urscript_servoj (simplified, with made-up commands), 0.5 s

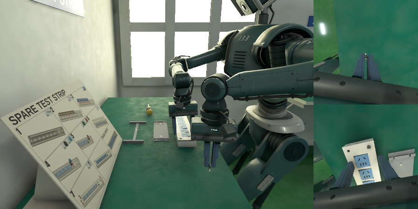R joints 74 -5 -92 84 -102 88 0, 348 119 50, -7 0 -100, 100 0 -7, 57. L joints 73 93 -88 124 -97 77 114, 310 400 87, 0 -1 -100, 99 -13 0, 8. Torso joints 387. Base. Camera 453 887 402, 0 -96 -30, -100 0 0
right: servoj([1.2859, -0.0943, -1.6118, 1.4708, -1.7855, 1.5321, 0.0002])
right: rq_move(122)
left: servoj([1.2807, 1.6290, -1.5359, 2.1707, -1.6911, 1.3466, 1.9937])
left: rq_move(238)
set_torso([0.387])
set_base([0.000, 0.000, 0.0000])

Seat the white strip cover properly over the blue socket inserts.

right: servoj([1.2768, -0.0953, -1.6207, 1.4602, -1.7933, 1.5213, -0.0076])
left: rq_move(255)
set_base([0.000, 0.000, 0.0001])
